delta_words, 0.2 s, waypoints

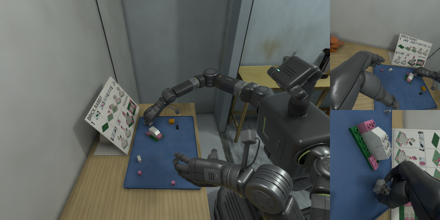R -144 765 847, -41 85 31, -61 0 -79, 15, tips 14 26 125, 15 68 126, 6 44 74, -10 40 65, -21 39 59. L 68 453 345, -7 54 84, 99 -4 11, 96, tips 15 12 123, 21 -106 124, 4 -106 125, -13 -107 122, -28 -104 102. Camera 789, -4 62 78, 100 6 0

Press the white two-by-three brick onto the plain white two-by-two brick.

R right 1 up 4 near 3 close 15t503521493i504479493m500500497r500500497l501501497 L right 0
